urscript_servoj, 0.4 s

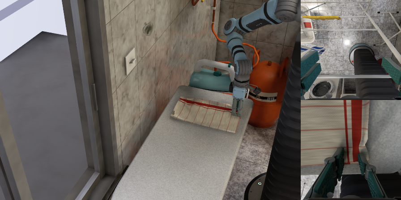R joints -37 46 127 37 -84 115, 142 -336 900, -5 0 -100, -100 -1 5, 31. L joints 100 0 15 0 -116 0, 551 213 1293, 0 0 -100, 0 -100 0, 120. Torso joints 498. Camera 1605 -140 2008, -74 -32 -59, -38 93 -2
servoj([-0.6528, 0.8097, 2.2189, 0.6426, -1.4646, 2.0129]) # right
rq_move(189) # right
servoj([1.7469, 0.0003, 0.2702, -0.0001, -2.0169, -0.0005]) # left
rq_move(0) # left
set_torso([0.498])

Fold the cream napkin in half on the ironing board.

servoj([-0.6878, 0.8224, 2.2244, 0.6357, -1.4333, 2.0256]) # right
rq_move(162) # right
servoj([1.7631, -0.0010, 0.2347, -0.0005, -1.9974, 0.0007]) # left
